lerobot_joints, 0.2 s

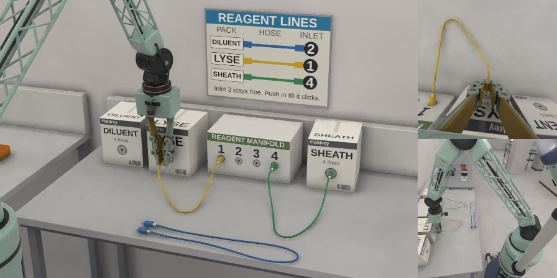R joints -23 39 115 4 21 -22, 680 290 979, 6 5 -100, -66 75 0, 15. Torso joints 219. Base. Camera -119 -1606 1909, 42 82 -39, 89 -46 -2
{"j1.pos": -23.4, "j2.pos": 39.2, "j3.pos": 115.5, "j4.pos": 4.1, "j5.pos": 21.2, "j6.pos": -21.6, "grip.pos": 9, "t1.pos": 218.8, "forward.pos": 0.0, "left.pos": 0.0, "turn_left.pos": 0.0}

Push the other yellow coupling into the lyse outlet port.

{"j1.pos": -23.6, "j2.pos": 39.5, "j3.pos": 114.6, "j4.pos": 4.1, "j5.pos": 21.7, "j6.pos": -21.3, "grip.pos": 0, "t1.pos": 218.8, "forward.pos": 0.0, "left.pos": 0.0, "turn_left.pos": 0.0}
